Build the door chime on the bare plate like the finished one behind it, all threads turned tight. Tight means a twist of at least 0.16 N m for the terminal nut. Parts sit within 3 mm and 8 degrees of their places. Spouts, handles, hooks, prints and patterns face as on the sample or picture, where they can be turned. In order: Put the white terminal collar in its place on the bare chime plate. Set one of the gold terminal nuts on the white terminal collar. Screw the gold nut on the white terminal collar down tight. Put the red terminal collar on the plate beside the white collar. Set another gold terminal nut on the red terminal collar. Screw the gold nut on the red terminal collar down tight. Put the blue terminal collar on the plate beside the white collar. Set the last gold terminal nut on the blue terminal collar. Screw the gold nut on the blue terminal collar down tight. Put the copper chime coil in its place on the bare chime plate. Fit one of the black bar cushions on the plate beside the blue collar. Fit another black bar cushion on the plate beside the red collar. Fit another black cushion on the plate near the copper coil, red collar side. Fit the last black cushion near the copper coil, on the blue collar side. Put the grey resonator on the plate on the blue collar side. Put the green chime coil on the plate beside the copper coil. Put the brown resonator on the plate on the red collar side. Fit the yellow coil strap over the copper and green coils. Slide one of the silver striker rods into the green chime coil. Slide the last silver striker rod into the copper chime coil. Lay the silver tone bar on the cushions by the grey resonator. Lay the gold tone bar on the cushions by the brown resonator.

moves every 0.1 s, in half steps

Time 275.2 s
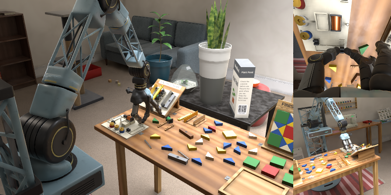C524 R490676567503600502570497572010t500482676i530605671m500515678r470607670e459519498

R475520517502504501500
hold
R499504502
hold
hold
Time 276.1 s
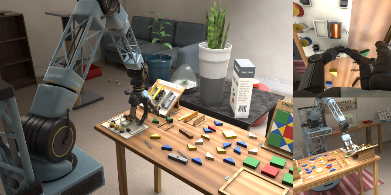C524 R488679569502600501570498571010t500482676i530605671m500515678r470607670e459522501

R500508500
R502508501
R500506500
hold
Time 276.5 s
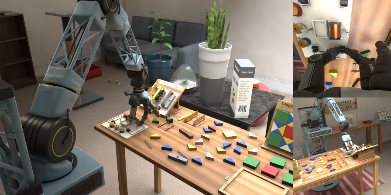C524 R489680569502600501570498571010t500482676i530605671m500515678r470607670e459522502

hold
Rt500502499m500497499
R500502500t500499500m500499500
Rm500501500
Rt500499500
Rt500499500m500501500
R500498500t500498500m500501500
R502486501499500502500m500502500
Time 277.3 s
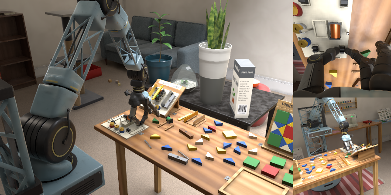C524 R489680569502600501570498571013t500480676i530605671m500517678r470607670e459522502

R504472502497500503500t500499500m500501500
R504478502i500509494m500501500r500508495
R502492501i500514491m500501500r500512491
Ri500514490r500512491
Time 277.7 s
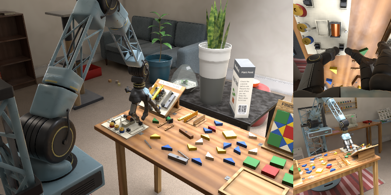C524 R489676569500600500570500571016t500479676i530613666m500518678r470614666e459521500

Rt500502500i500512491m500498500r500511491
Rt500505500m500495500
hold
Rt500505500m500495500
